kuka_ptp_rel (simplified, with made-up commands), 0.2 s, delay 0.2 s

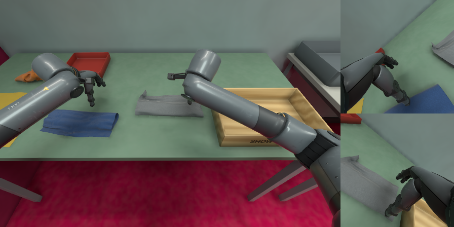R joints 48 40 -49 110 28 -87 65, 619 -76 116, 6 0 -100, 100 -3 6, 90, tips 17 -6 123, 28 100 125, 6 100 125, -17 100 121. L joints 27 66 -28 110 47 -63 40, 629 309 97, 6 -1 -100, -100 4 -6, 96, tips 17 10 123, 29 -104 124, 6 -104 125, -18 -103 121. Torso joints 585. Base. Head 0 49. Camera 129 0 537, 66 0 -75, 0 -100 0

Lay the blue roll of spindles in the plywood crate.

R: PTP_REL {A1 1.33, A2 -4.10, A3 -2.23, A4 -3.44, A5 -1.10, A6 -0.34, A7 1.40}
R: GRIP(89.6)
L: PTP_REL {A1 -6.86, A2 4.50, A3 4.65, A4 2.09, A5 3.77, A6 2.90, A7 -2.01}
